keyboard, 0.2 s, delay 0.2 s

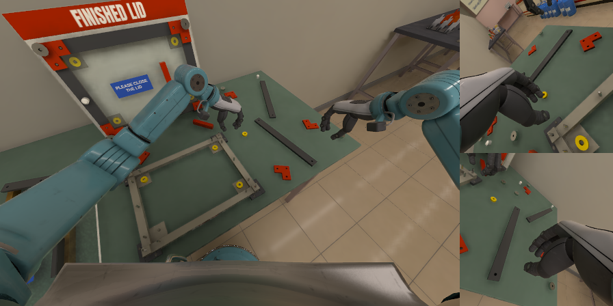R 321 362 337, 0 100 0, -31 0 95, 22, tips 15 28 125, 24 65 126, 6 65 125. L 1 412 408, 0 100 0, -91 -1 -40, 28, tips 15 -25 125, 24 -68 125, 7 -68 125. Base. Head 0 55. Camera 500, 0 82 57, 100 0 0

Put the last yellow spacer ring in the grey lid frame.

L> d18 f21 w10 q2 x1
